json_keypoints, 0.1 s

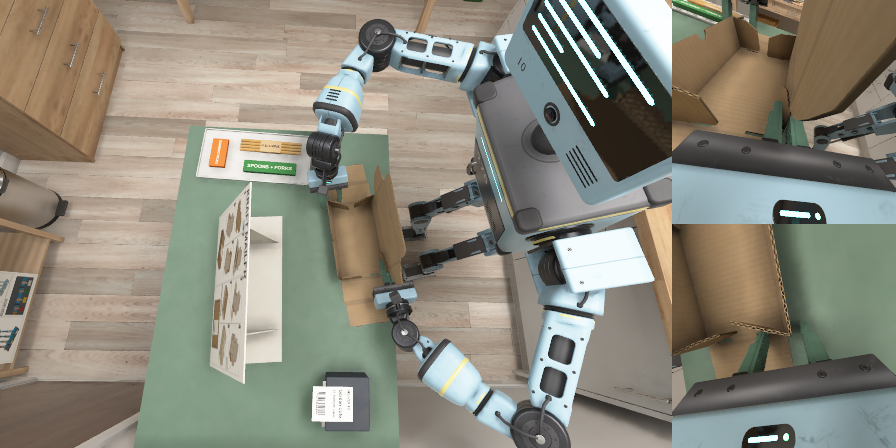R 526 -64 876, -6 41 -91, 100 1 -6, 44. L 397 152 884, 2 -95 -32, -100 -2 1, 7. Base. Camera 607 260 1770, -9 -27 -96, -99 15 5
{"right": {"points": [533.3, -113.4, 985.0, 493.9, -64.0, 878.1, 558.0, -63.4, 874.0]}, "left": {"points": [394.8, 265.9, 922.8, 383.4, 152.1, 883.9, 410.0, 152.7, 883.7]}, "base": [0.0, 0.0, 0.000]}

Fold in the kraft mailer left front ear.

{"right": {"points": [524.1, -86.8, 986.0, 492.8, -36.7, 876.8, 556.9, -36.1, 877.5]}, "left": {"points": [394.9, 265.3, 922.4, 385.9, 151.6, 883.8, 405.9, 151.9, 883.6]}}
